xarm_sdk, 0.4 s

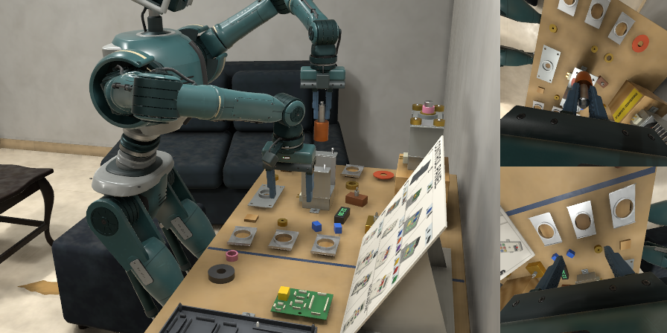R 433 -214 112, 1 14 -99, -100 3 -1, 75. L 458 46 227, -1 0 -100, 98 17 -1, 18. Base. Camera 686 -1379 649, -27 89 -37, 96 28 -3
right.set_servo_cartesian([433.1, -214.1, 111.6, -179.4, 8.0, -91.6])
right.set_gripper_position(576)
left.set_servo_cartesian([458.0, 46.4, 227.4, -179.6, -0.1, 100.0])
left.set_gripper_position(142)
base.move(0.0, 0.0, 0.0)

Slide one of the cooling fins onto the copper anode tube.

right.set_servo_cartesian([423.9, -269.3, 62.1, -179.5, 9.9, -91.5])
right.set_gripper_position(599)
left.set_servo_cartesian([465.0, -11.3, 217.1, -179.7, 0.1, 103.3])
left.set_gripper_position(0)
base.move(0.0, -0.1, 0.0)
